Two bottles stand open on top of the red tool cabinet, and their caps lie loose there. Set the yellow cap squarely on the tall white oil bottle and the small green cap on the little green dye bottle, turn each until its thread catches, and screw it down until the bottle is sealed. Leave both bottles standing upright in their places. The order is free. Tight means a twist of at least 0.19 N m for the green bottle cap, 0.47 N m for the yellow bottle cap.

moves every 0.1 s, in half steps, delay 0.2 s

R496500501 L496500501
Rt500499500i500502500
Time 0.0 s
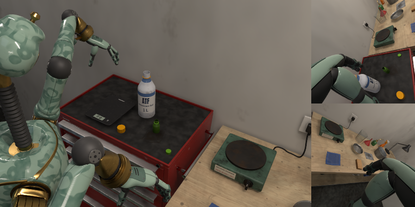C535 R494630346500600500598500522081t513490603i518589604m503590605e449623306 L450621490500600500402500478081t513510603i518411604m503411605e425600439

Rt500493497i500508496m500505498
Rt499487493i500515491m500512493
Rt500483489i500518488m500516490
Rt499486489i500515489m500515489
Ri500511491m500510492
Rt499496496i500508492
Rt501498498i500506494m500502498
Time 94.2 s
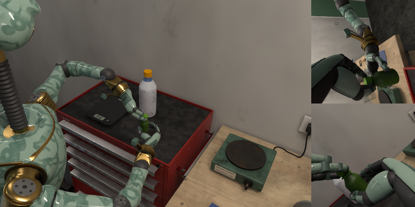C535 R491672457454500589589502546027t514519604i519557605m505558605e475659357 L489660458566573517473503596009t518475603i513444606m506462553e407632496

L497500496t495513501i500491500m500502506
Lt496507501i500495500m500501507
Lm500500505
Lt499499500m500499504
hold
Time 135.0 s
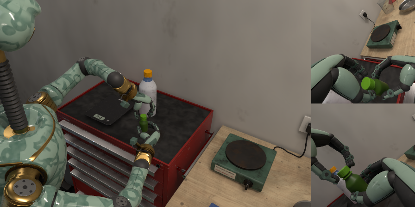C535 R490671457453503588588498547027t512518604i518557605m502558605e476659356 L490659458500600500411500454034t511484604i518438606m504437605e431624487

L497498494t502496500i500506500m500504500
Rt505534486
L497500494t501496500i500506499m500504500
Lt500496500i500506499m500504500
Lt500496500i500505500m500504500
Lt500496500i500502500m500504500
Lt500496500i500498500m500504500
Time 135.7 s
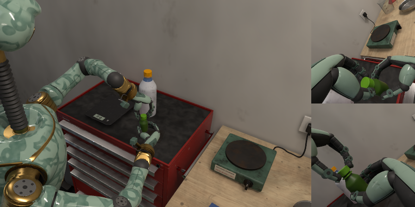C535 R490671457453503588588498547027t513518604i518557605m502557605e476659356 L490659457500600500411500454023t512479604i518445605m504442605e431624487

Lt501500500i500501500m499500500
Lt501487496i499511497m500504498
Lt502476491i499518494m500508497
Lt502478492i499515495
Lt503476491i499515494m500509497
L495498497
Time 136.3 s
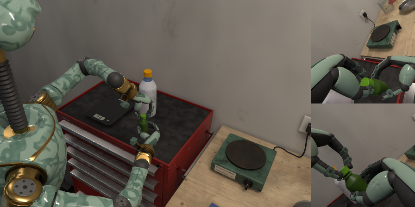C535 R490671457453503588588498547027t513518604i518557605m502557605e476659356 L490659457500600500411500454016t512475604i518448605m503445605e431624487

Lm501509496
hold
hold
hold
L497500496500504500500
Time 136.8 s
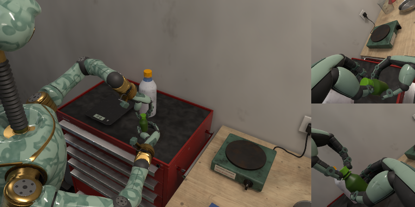C535 R490671457453503588588498547027t513518604i518557605m502557605e476659356 L489659457500600500411500454015t512474604i518449605m504445605e431624487

L497500496500512500500
L497498496500518500500t503475489i499516493
L495498497500520500500
L495500497500522500500
L495500497500522500500
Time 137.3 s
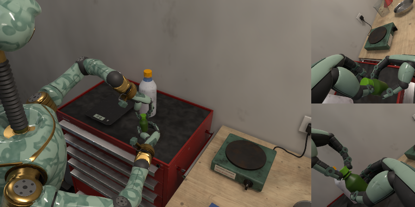C535 R490671457453503588588498547027t513518604i518557605m502557605e476659356 L490659457500600500408500461015t513474604i517449605m504446605e429624488

L497498496500522500500t500477490m500510496
L497498496500520500500
L497498496500516500500t499476489i500519492
L497498496500514500500t499473487i500521490m501511495
Lt499470485i501524489m501512495
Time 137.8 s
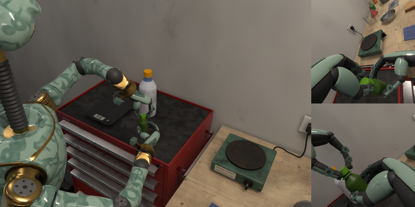C535 R490671457454503589588498547027t513518604i518557605m503557605e476659356 L489659457500600500402500480014t515473604i516448605m503446605e426625490

Li500523489
Rt502535486i499476490m502488495 Li497517492m502513494
Lt499471485
L498500498t498482491i499508496m502511495
Ri493475489m500489496 L498500500t498497499i500495502m500503499
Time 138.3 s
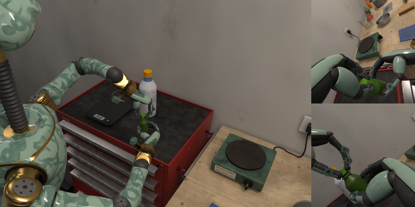C535 R491671457454503589589498546026t514518604i520557605m503557604e476659356 L489659457500600500401500486004t515468602i517457602m502446605e425626491

Lt499505501i500490504m499498501
Lt499507501i501489504m499496501
Lt499507501i501491502m499495501
Rt505535486 Lt498506500i500493500m499495500
Lt496510501i500489501m500493500
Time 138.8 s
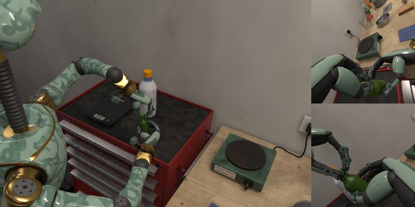C535 R491671457454503589589498546026t512518604i524556605m504558604e476659356 L489659457500600500401500487010t517472603i517453604m503445605e425626491

Lt495511501i500490501m501495500
Lt494511501i500493501
Rt507535486i493475488 Lt495507500i500496500
Lt498501500i500498500
Lt501497500
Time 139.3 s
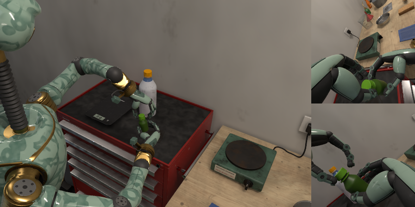C535 R491671457454503589588498547026t511518604i524555605m505558605e476659356 L489659457500600500401500486034t513485604i518440605m503437605e425626491

Rt508535486i497476490
hold
Rt505536485i500477491
Ri504480492m501492497 L497500496502490500500m501501500
L497500496502476498500
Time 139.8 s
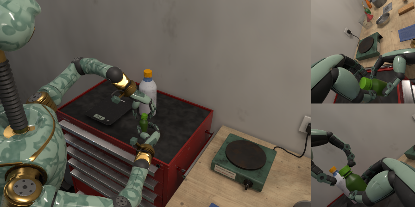C535 R490671457453503588588498547026t517518605i513556605m504555604e476659356 L489659458500600500401500486035t512485604i518438605m503437605e425626491

Rt500536485i501477491m500493498 L498498498500468498500e521500490
L498500498500466500500
Rt499535486i499476490m500491497 L498500498500468500500
L498500498500474500500
L498498498500484500500
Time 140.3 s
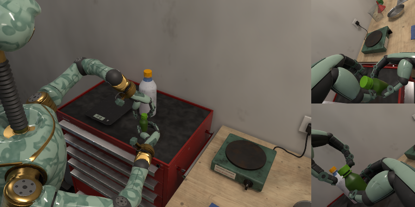C535 R490671457453503588588498547026t516518604i519558605m504557605e476659356 L489659458500600500406500466034t512484604i518438605m504438605e428625489

hold
hold
Rt505534486
Lt500496500i500503500m500505500
L496502499t500495500
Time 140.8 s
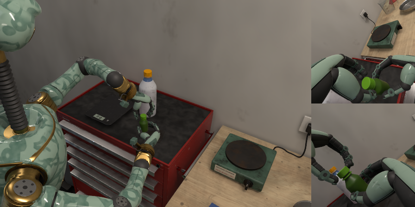C535 R490671457453503588588498547027t512519604i518557605m505558605e476659356 L489659458500600500411500454034t512484604i518438605m504438605e430624488

Li500504500m500505500
Lt500496500i500503500m500505499
Lt500496500i500503500m500505500
Lt500496500i500503500m500505500
Rt506534486 Lt500496500i500503500m500505500
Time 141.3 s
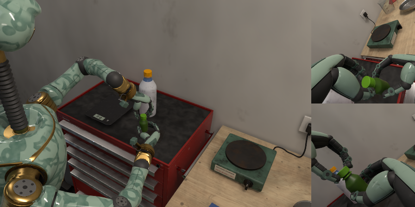C535 R490671457453503588588498547027t513518604i518557605m505558605e476659356 L489660458500600500411500454023t513479604i518442605m504445605e430624488

Lt500501500i500504501m499500500
Lt500499499i500499500m500501499
Lt501486496i500507498m500506498
Lt503473490i499515494m500510496
Li499516494m500510496
Li499516494m501511496
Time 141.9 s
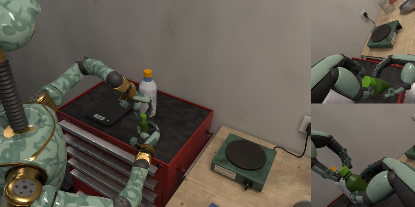C535 R490671457453503588588498547027t514518604i518557605m505558605e476659356 L489660458500600500411500454018t513476604i518445605m503447605e430624488

Lt502477491
hold
hold
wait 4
L497500496500506500500
L497500496500512500500
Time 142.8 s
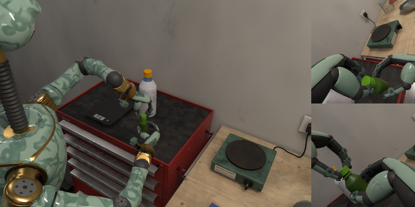C535 R490671457453503588588498547027t514518604i518557605m505557605e476659356 L489660458500600500411500454016t513475604i517446605m504448606e430624488

L496500499500518500500
L496500499500522500500
L497500496500524500500
L497500496500522500500t499475490i500517494m500510495
L497498496500520498500t499471487i500519492m500511494
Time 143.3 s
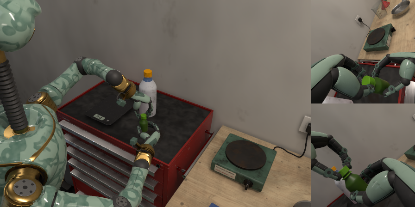C535 R490671457454503588588498547027t514518604i518557605m505557605e476659356 L489660459500600500406500465015t515475604i517446605m504448606e427625490

L497498496502520498500t499468485i499522491m501511494
L497500496502518500500t500467484i498523490
L497500496500514500500
hold
hold
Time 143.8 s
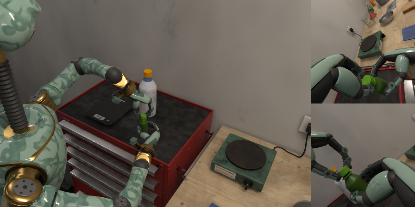C535 R490671457454503589589497546027t514518604i518557605m505557605e476659356 L489660459501600501402501483014t515474604i515445605m503450605e424626491

Li491518491m500513494
hold
L497498496500502500500i493520490m501514493
L498500498500506500500t500472486i500521491
L498500498500510500500t499474488i499520492m502513494
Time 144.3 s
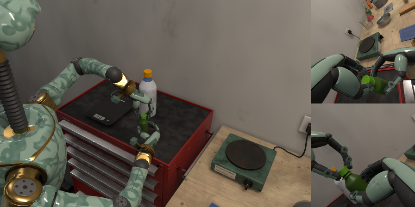C535 R491671457454503589589498546026t514518604i518557605m505557605e476659356 L489660459501600500401501487014t514473604i517445605m502448605e424626492

L497500496500516500500t500471485i494520491m502514493
L497500496500522500500t500470484i493521490
L499500496500522500500m502515492e500512502
L499500496502522500500m501515493
L497500496502522500500
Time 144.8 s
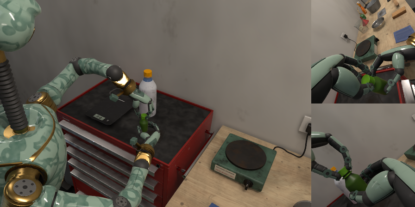C535 R491671457454503589589498546026t515518604i518557605m505557605e476659356 L489660459500600500400500498012t516472603i525448604m503448605e422627492

L498498498500518500500
L498498498500510500500
L497500496
Lt497470485m502516491
hold
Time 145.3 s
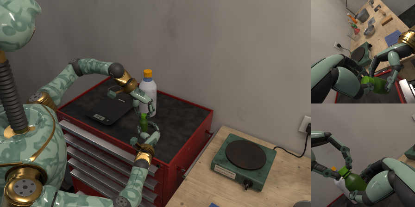C535 R491671457454503589589498546026t515518604i518557605m505557605e476659356 L489659459501600500401500514013t516473604i519446605m502448606e421628493

L497500496500504500500
L497500496500520500500
L498500498500538500500
Rt502535485i499477491m499490496 L498500498500548500500t495470485m501515492
L498500498500548500500
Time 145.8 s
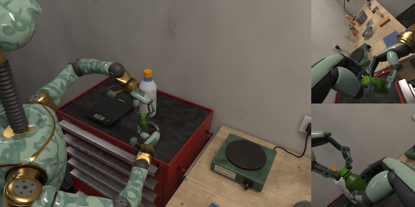C535 R491671457454503589589498546026t515518604i518557605m505557605e476659356 L489660459500600500402500521013t517473604i519446605m503448605e421629493

L498500498500538500500t491470484m502513493
L499498496500524498500
Ri495476490 L497498496502512498500
L497500496t488470484m502511494
hold
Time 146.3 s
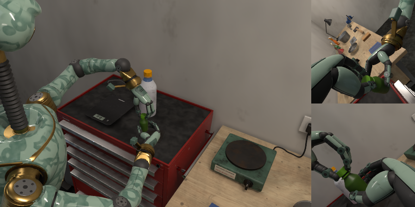C535 R491671457454503589589498546026t515518604i522557605m504557604e476659356 L489660459500600499415501552011t521472603i518446605m502452604e421630493

Lt486469484m501510495
Rt502528491i495480492m500493497 Lt485471485i499520492m501509496
Rt500510498i498494498m500497499 L497500496500490502500t484474487i499518493m501508496
Rt500499500i501501500m500501500 L497500496500480502500t485477489i499516494m501508496
Rt500499500i502503501m500503501 L497500496500478500500t486479491i498515495m501508496
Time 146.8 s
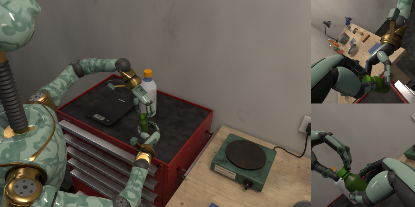C535 R491671457454503589589498546027t515517605i521557605m504557604e476660356 L489659459501600500416501554012t521473604i518446605m503451605e421630493

Rt500497499i502503500m500504500 L497500496500478500500t492480492i498513495
Rt500495499i502504500m500505500 L497500496500482500500t505485496i499506498m500514494e506504499
R493498495t499490499i499512500m500512500 L497498496500490500500t514489499i500499500m500514494
R500498486t499486500i498516500m500517501 L497500496500496500500t517489499i500498501
R506498475t498490501i497513501m500513501 Lm500513494
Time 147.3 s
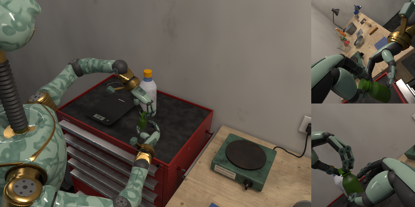C535 R490671457454503589589498546033t515514604i522560605m504560604e476659356 L489660459500600500407500537012t497473601i517453603m504444607e421629493

R512498463i497507500 Lt506486496i499502499m500510495
R516498454t499499500 L498500498
R516496454 L500510512502496500500t499486496i499506498m500507497
R513496461i499500500 L506526532502492500500
R509498472 L511540551500484500500
